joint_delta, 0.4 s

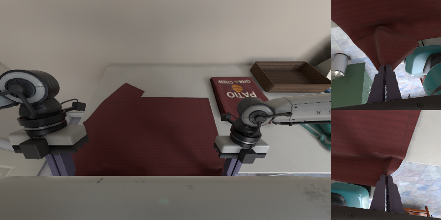R joints 99 57 -123 136 -75 76 -109, 172 -219 860, -49 0 -87, 0 -100 0, 4. L joints 109 69 -115 138 -57 95 -114, 149 259 957, -60 0 -80, 0 -100 0, 3. Torso joints 356. Base. Head 0 55. Camera 142 0 1314, 58 0 -82, 0 -100 0

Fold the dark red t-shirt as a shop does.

R493467520419582542443498 L510455508418524523463499 T499
